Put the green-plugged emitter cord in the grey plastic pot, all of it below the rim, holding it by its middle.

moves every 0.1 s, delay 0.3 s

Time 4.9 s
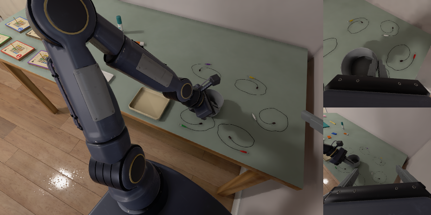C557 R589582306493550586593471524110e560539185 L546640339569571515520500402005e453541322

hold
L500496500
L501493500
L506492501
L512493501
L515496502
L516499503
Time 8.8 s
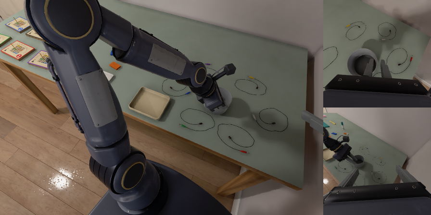C557 R589582306493550586593471524110e560539185 L550632341563577508511501401020e457537316

L466498508500510510500
L470498507500508509500
L478499505500506507500
L487499503499504505500
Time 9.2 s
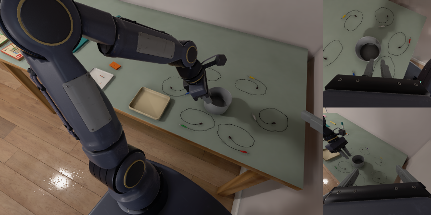C557 R589581306493550586593471524110e560539185 L536629344550587498494501400020e451536310

L494500501
L498500500
hold
hold
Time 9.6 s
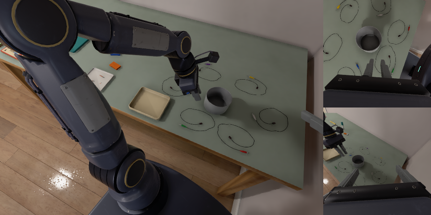C557 R589581306493550586593471524110e560539185 L528629347542591494486499401020e450536309

L503504499501500503500
L507509499502501507500
L511516499502501512500
L513521499503501515500
L509525499503501517500
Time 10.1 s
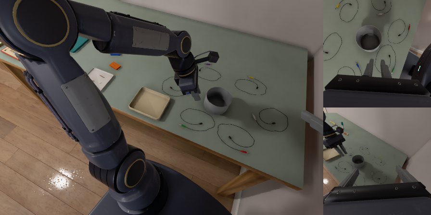C557 R589581306493550586593471524110e560539185 L528629346540591494487499401020e450536310

L504526500503501517500
L501527500504501517500
L500526499504501515500
L499523499502501510500
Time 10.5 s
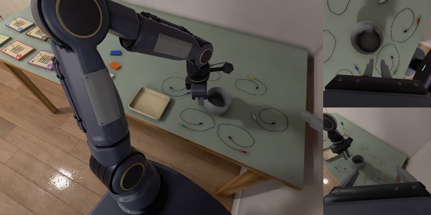C557 R589582306494550586593471524110e559539185 L532638346521598497485500401020e461538318

L499518499
L499512500e505505507
L499507499e501504505
hold
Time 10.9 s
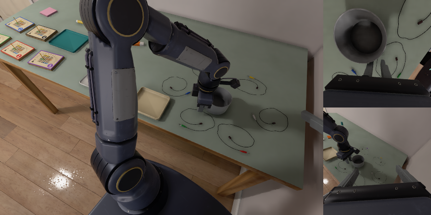C557 R588582306494550586593471524110e559539185 L533649346500600500483500401020e475541324

L500501499
hold
hold
L500501499500500500480
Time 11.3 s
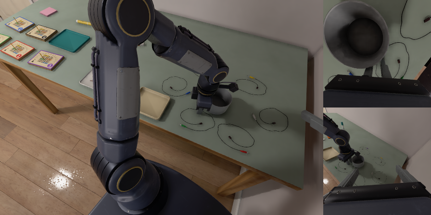C557 R589581306493550586593471524110e559539185 L533652346500600500483500401020e477543326

hold
hold
hold
L499501500
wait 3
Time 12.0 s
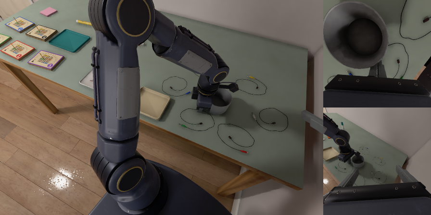C557 R589581306493550586593471524110e559539185 L533652346500600500483500401000e477543326

L499496500
L499489500
L499477498501499499500
L497468495
L495459491501498497500
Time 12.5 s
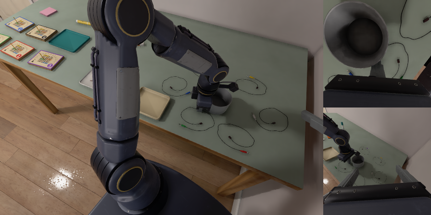C557 R589581306493550586593471524110e559539185 L533651346500600500483500401000e477543326

L493454488501496494500
L491452484501493491500
L490452482501491488500
L489450481501490487500
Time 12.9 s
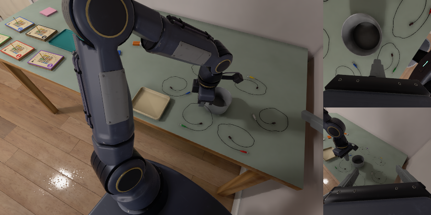C557 R588581306493550586593471524110e559539185 L531637344503600502486502401000e469538319

L489451482502490487500
L491451484502490486500
L492451488502490486500
L495452493501490487500
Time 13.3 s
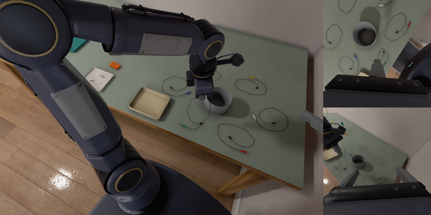C557 R589581306493550586593471524110e560539185 L528617337520598505499505400000e451534305

L497451496501490487500
L499451498502490486500
L500453500502490486500
L504460504502489486500
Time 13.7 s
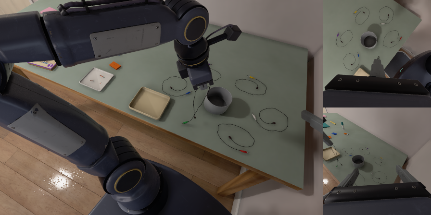C557 R589581306493550586593471524110e560539185 L525596333537592512515507401000e435536291

L509470510502490486500
L517481515502490487500
L522490519502491488500e509495500
L525496522501492490500e517491502
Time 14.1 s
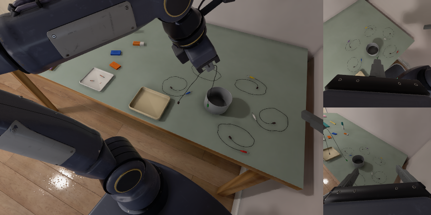C557 R589581306493550586593471524110e560539186 L526579334553582522531505405000e427539284

L525499522501495492500e521490504
L526500522501497495500e524490511
L525500521e524492516
L519499516e519494515
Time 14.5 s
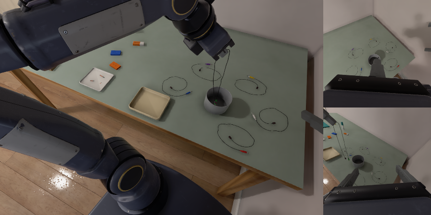C557 R589581306494550586593471524110e560539185 L535575342562573530543501410000e431538284

L512499511e512497510
L509498507e509498506
L508500507e509498506
L508500507e508498506
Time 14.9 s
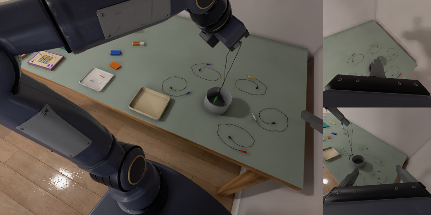C557 R589581306494550586593471524110e559539185 L544575349563571531544500410000e440534289

L508500506e508498506
L507500505e507499505
L505499504e505499504
Le503500503
